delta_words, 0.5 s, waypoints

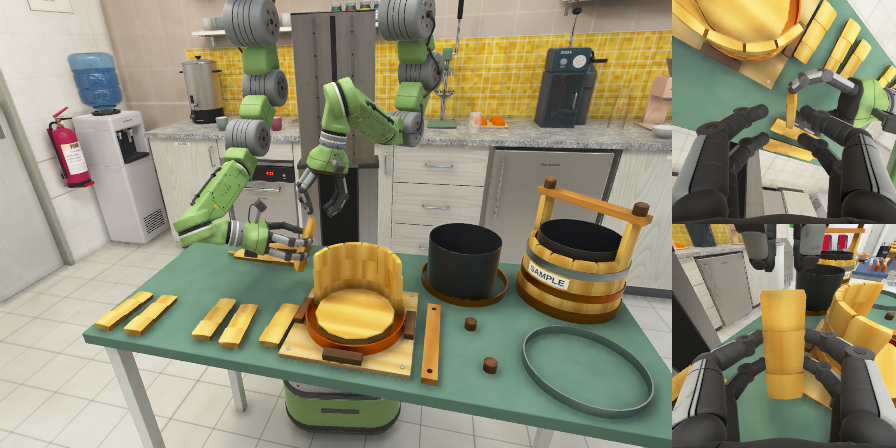R -97 438 823, 91 32 27, 30 -3 -95, 38, tips 18 -27 146, 18 28 146, -18 27 146, -18 -27 146. L -54 351 837, -25 97 -7, -93 -26 -26, 34, tips 19 25 146, 18 -25 147, -18 -25 147, -18 25 147. Base. Camera 1370, -2 43 90, 100 4 0

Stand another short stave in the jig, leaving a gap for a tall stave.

R right 12 up 2 away 4 tipaway 3 cw 1 tipright 3 close 15t500509498i500488497m500486497r500514497 L right 0 tipaway 0t500500500i500500500m500500500r500500500 B500500500
